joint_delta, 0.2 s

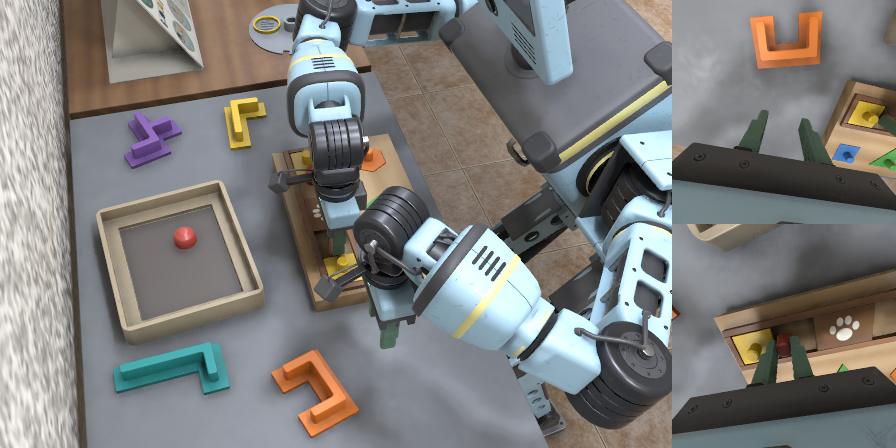R joints 137 1 -91 82 -78 90 -95, 494 70 59, 0 1 -100, -9 -100 -1, 19. L joints 136 54 -80 106 101 -105 50, 497 279 117, 1 -1 -100, -8 -100 1, 44. Torso joints 274. Base. Camera 757 838 1022, -21 -63 -75, -95 32 0

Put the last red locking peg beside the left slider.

R496500498502497497501494 B500500500
